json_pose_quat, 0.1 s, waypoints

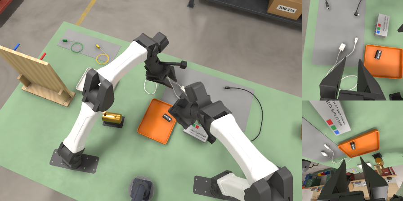R 286 -113 959, 26 46 -85, -88 47 -1, 42. L 444 -53 944, -13 -45 -88, -95 30 -1, 36. Camera -32 -44 1810, 40 7 -91, 18 -98 0
{"right": {"position": [0.286, -0.113, 0.959], "rotation": [0.239, -0.498, 0.822, 0.136], "gripper": 0.042}, "left": {"position": [0.444, -0.053, 0.944], "rotation": [0.193, 0.571, -0.784, 0.149], "gripper": 0.036}}

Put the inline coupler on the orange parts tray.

{"right": {"position": [0.285, -0.113, 0.958], "rotation": [0.236, -0.499, 0.823, 0.136]}, "left": {"rotation": [0.197, 0.570, -0.783, 0.154]}}
